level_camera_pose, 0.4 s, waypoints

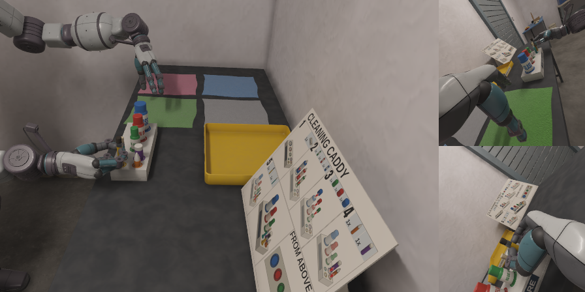R -237 521 775, 75 -2 66, 66 6 -75, 3, tips 25 40 133, 27 71 135, 9 56 79. L -236 513 1189, 15 97 -22, -50 26 82, 119, tips 21 14 152, 30 -130 154, 6 -130 154. Base. Camera 611, 3 54 84, 100 -6 0
R441630444575498566566506425003t500500500i500500500m500500500 L441628547515597478450526582119t500500500i500500500m500500500 B500500500

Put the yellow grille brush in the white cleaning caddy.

R441632444575498566566506425000t500504498i500495498 L441628547514597478450526582119
